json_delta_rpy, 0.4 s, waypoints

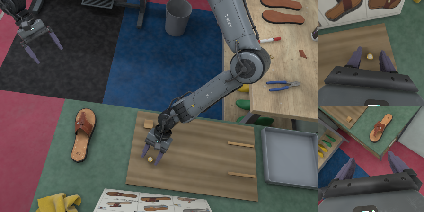R 472 -54 257, -7 62 -78, 100 4 -6, 94. L 377 493 59, 54 20 -82, 35 -94 0, 52. Base. Camera 607 686 1119, -35 -30 -89, -76 64 8

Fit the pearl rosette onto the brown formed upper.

{"right": {"position": {"x": 0.0, "y": -0.4, "z": 0.0}}, "left": {"position": {"x": -0.5, "y": -1.8, "z": -28.4}, "rotation": {"roll": 0.0, "pitch": 0.0, "yaw": -0.1}, "grip": 0.44}, "base": {"forward": -0.1, "left": 0.1, "turn_left": 0.0}}
